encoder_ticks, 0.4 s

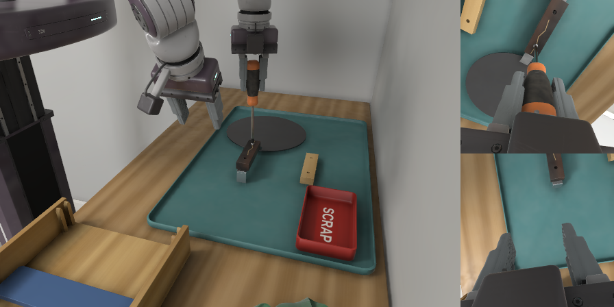R joints 6 35 41 71 42 46 -129, 489 -129 206, -1 48 -88, 100 1 -1, 55. L joints -13 51 11 78 -1 40 -57, 531 78 205, 1 1 -100, -95 -32 -1, 30. Torso joints 908. Base. Camera 714 -661 456, -26 83 -49, 95 30 0
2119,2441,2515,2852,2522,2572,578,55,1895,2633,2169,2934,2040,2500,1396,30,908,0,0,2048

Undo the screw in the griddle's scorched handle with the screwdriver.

2119,2441,2514,2851,2522,2573,579,55,1893,2636,2175,2924,2044,2500,1951,21,908,0,0,2048
